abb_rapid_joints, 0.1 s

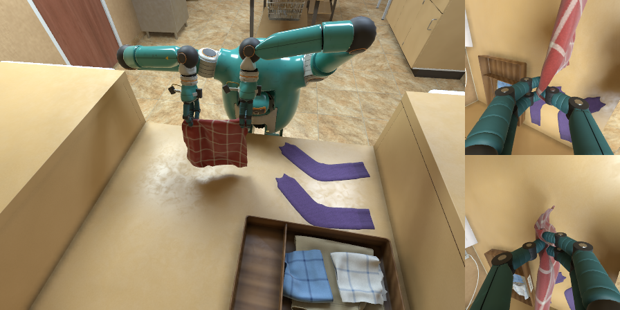R joints 105 84 -54 134 101 -95 -100, 382 -210 258, 36 0 -93, -93 5 -36, 0, tips 0 -5 142, 12 8 145, -12 7 145. L joints 148 49 -92 112 -70 78 -85, 399 4 302, 39 0 -92, -92 -7 -39, 0, tips 0 0 142, 12 -6 146, -12 -3 145. Torso joints 459. Base. Camera 1010 120 878, -62 -17 -77, -22 98 -5
T_ROB_R: MoveAbsJ [104.9,83.8,-53.6,134.5,100.8,-94.6,-100.2], vmax, fine, tool0;
T_ROB_R: g_MoveTo 0.0;
T_ROB_R: Set_thumb [0.0,-4.7,141.9];
T_ROB_R: Set_index [11.5,7.7,145.1];
T_ROB_R: Set_middle [-11.5,6.7,144.9];
T_ROB_L: MoveAbsJ [147.5,48.8,-92.2,112.1,-69.8,77.9,-85.2], vmax, fine, tool0;
T_ROB_L: g_MoveTo 0.0;
T_ROB_L: Set_thumb [0.0,0.3,142.2];
T_ROB_L: Set_index [11.5,-5.5,145.9];
T_ROB_L: Set_middle [-11.5,-2.6,145.0];
Set_torso [459.2];
Set_base [0.0,0.0,0.0];

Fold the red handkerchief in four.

T_ROB_R: MoveAbsJ [105.7,88.6,-50.7,136.2,104.6,-94.9,-103.2], vmax, fine, tool0;
T_ROB_R: Set_thumb [0.0,9.1,134.6];
T_ROB_R: Set_index [11.5,-7.2,138.0];
T_ROB_R: Set_middle [-11.5,-6.6,138.3];
T_ROB_L: MoveAbsJ [149.9,47.1,-90.0,112.1,-67.9,79.5,-84.4], vmax, fine, tool0;
T_ROB_L: Set_thumb [0.0,-14.4,132.6];
T_ROB_L: Set_index [11.5,9.9,138.2];
T_ROB_L: Set_middle [-11.5,10.0,138.2];
Set_base [-0.1,0.1,0.0];
